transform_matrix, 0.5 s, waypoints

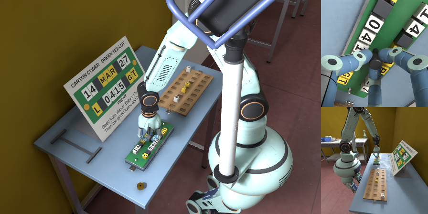R 252 240 57, 0 -2 -100, 98 20 0, 11, tips 0 -12 147, 12 8 146, -12 8 147. Base. Camera -329 809 1049, 48 -52 -71, -74 -68 0
matrix: -0.198 0.980 0.003 0.252 0.980 0.198 -0.022 0.240 -0.022 -0.002 -1.000 0.057; gripper: 0.011; thumb: 0.000 -0.012 0.147; index: 0.012 0.008 0.146; middle: -0.012 0.008 0.147
base: 0.000 0.000 0.000

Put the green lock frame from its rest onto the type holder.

matrix: -0.198 0.980 0.003 0.252 0.980 0.198 -0.021 0.240 -0.022 -0.001 -1.000 0.065; gripper: 0.025; thumb: 0.000 -0.022 0.146; index: 0.020 0.012 0.146; middle: -0.019 0.011 0.146
